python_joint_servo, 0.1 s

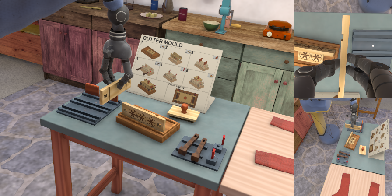R joints -14 121 9 117 -69 24 48, 575 -575 161, 0 1 -100, 18 98 1, 8, tips 0 -16 176, 15 14 178, -15 14 178. Torso joints 573. Base. Camera -415 -999 652, 85 26 -45, 32 -95 7
arm.servo_j([-0.241, 2.116, 0.161, 2.046, -1.209, 0.410, 0.843])
arm.gripper.move(0.008)
arm.move_thumb(0.000, -0.016, 0.176)
arm.move_index(0.015, 0.014, 0.178)
arm.move_middle(-0.015, 0.014, 0.178)
torso.move(0.573)
base.move(0.000, 0.000, 0.000)

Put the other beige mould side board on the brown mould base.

arm.servo_j([-0.231, 2.103, 0.141, 1.989, -1.228, 0.408, 1.047])
arm.gripper.move(0.000)
arm.move_thumb(0.000, -0.001, 0.170)
arm.move_index(0.015, 0.001, 0.173)
arm.move_middle(-0.015, 0.003, 0.173)
